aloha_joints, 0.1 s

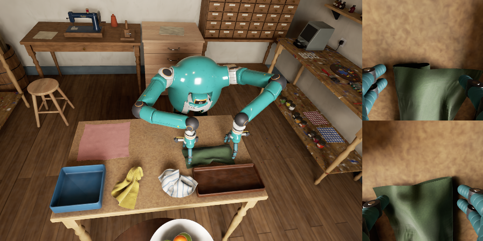R joints 101 55 -61 97 87 -97 -117, 534 -135 33, 0 1 -100, -100 0 0, 102, tips 0 -59 147, 12 59 147, -12 60 148. L joints 137 58 -112 101 -68 65 62, 517 124 33, 0 -2 -100, 100 0 0, 107, tips 0 63 147, 12 -62 148, -12 -61 148. Torso joints 373. Base. Camera 1262 -337 1000, -71 14 -69, 13 99 7
[2.392, 1.004, -1.957, 1.761, -1.190, 1.127, 1.075, 0.85, 0.000, 0.063, 0.147, 0.012, -0.062, 0.148, -0.012, -0.061, 0.148, 1.768, 0.965, -1.060, 1.686, 1.525, -1.690, -2.037, 0.81, 0.000, -0.059, 0.147, 0.012, 0.059, 0.147, -0.012, 0.060, 0.148, 0.373, 0.000, 0.000, 0.000]

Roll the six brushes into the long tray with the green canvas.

[2.400, 1.011, -1.957, 1.776, -1.190, 1.130, 1.084, 0.83, 0.000, 0.061, 0.146, 0.012, -0.059, 0.146, -0.012, -0.060, 0.147, 1.785, 0.977, -1.079, 1.700, 1.541, -1.681, -2.028, 0.78, 0.000, -0.059, 0.147, 0.012, 0.057, 0.147, -0.012, 0.058, 0.147, 0.372, 0.000, 0.000, 0.000]
